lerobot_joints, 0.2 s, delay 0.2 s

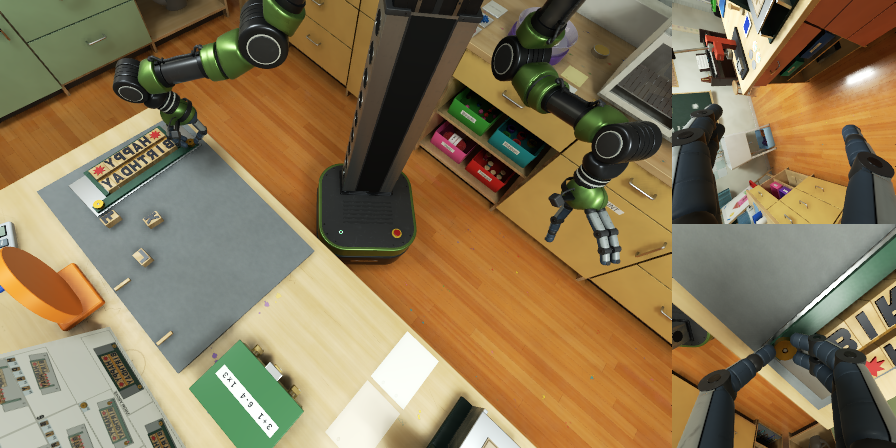R joints 87 23 50 -5 -111 -7, 96 -659 37, 1 -4 -100, 17 -98 4, 16, tips 0 -18 145, 12 15 146, -12 17 147. L joints 10 -12 124 0 -100 -1, 495 294 252, 77 14 -62, -61 -9 -78, 126, tips 0 75 145, 12 -74 147, -12 -74 147. Torso joints 766. Base. Camera 734 -315 869, -41 10 -91, 2 99 10
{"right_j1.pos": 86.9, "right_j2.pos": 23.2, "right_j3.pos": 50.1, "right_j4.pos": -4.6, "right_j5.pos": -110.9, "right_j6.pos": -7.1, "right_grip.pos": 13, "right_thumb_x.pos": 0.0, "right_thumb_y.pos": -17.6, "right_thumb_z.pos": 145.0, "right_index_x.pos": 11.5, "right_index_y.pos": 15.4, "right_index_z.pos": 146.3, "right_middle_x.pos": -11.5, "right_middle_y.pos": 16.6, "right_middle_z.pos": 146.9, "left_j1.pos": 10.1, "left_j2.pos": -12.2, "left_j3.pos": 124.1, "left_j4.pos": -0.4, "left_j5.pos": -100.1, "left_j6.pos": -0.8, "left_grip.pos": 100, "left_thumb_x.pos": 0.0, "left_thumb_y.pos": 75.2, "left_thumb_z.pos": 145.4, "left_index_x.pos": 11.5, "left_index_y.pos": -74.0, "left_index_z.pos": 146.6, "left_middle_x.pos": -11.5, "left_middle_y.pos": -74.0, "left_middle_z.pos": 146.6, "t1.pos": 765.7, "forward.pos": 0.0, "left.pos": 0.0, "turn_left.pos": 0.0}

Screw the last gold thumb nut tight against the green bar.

{"right_j1.pos": 93.8, "right_j2.pos": 19.0, "right_j3.pos": 56.5, "right_j4.pos": 26.8, "right_j5.pos": -103.2, "right_j6.pos": 43.8, "right_grip.pos": 1, "right_thumb_x.pos": 0.0, "right_thumb_y.pos": -8.8, "right_thumb_z.pos": 142.5, "right_index_x.pos": 11.5, "right_index_y.pos": 11.7, "right_index_z.pos": 145.2, "right_middle_x.pos": -11.5, "right_middle_y.pos": 10.0, "right_middle_z.pos": 144.7, "left_j1.pos": 10.1, "left_j2.pos": -12.2, "left_j3.pos": 124.1, "left_j4.pos": -0.4, "left_j5.pos": -100.1, "left_j6.pos": -0.8, "left_grip.pos": 100, "left_thumb_x.pos": 0.0, "left_thumb_y.pos": 75.2, "left_thumb_z.pos": 145.4, "left_index_x.pos": 11.5, "left_index_y.pos": -74.1, "left_index_z.pos": 146.5, "left_middle_x.pos": -11.5, "left_middle_y.pos": -74.1, "left_middle_z.pos": 146.5, "t1.pos": 765.7, "forward.pos": 0.1, "left.pos": 0.1, "turn_left.pos": 0.0}
